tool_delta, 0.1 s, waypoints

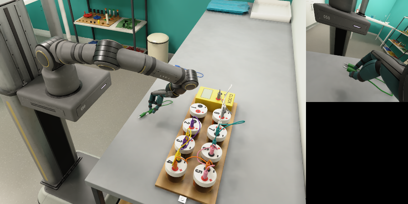R -7 674 775, -32 90 -28, -66 0 75, 1, tips 15 30 105, 13 51 106, 6 37 54. Base. Camera 730, -1 63 78, 100 1 0

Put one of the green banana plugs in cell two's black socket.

R513469449488468535499t501507498i501492498m500500499 B500500500
